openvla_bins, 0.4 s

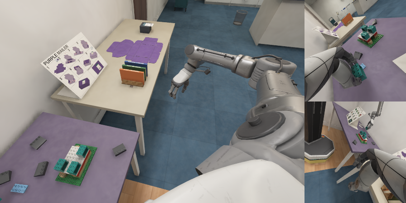R 157 -47 856, 0 66 75, -84 40 -36, 57, tips 13 14 134, 25 87 136, 7 88 135, -11 43 71. L -630 381 544, 0 66 75, -40 69 -61, 41, tips 14 -23 134, 26 -80 135, 7 -80 135, -11 -46 60. Base. Camera 777, 0 -66 -75

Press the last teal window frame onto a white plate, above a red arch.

128 128 128 128 128 128 140 128 128 128 128 128 128 128 128 128 128 128 128 178 82 156 128 121 120 65 127 128 128 128 128 128 128 128 128 128 128 128 128 128 128
